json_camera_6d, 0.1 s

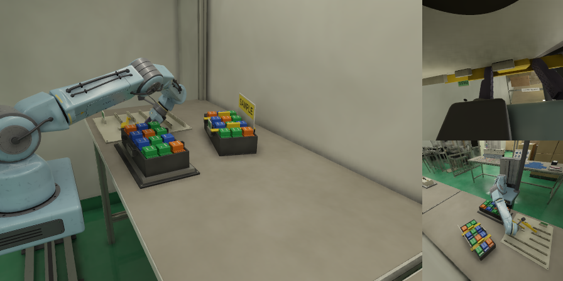R -290 -61 1273, -70 71 6, 29 36 -89, 62. Base. Camera 441, 1 -93 -38
{"arm": {"position": [-0.290, -0.061, 1.273], "rotation": [0.650, 0.605, 0.460, 0.294, 0.359, -0.886], "gripper": 0.062}, "base": [0.000, 0.000, 0.000]}

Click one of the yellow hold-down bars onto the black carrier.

{"arm": {"position": [-0.289, -0.061, 1.273], "rotation": [0.650, 0.604, 0.461, 0.294, 0.359, -0.886], "gripper": 0.022}, "base": [0.000, 0.000, 0.000]}
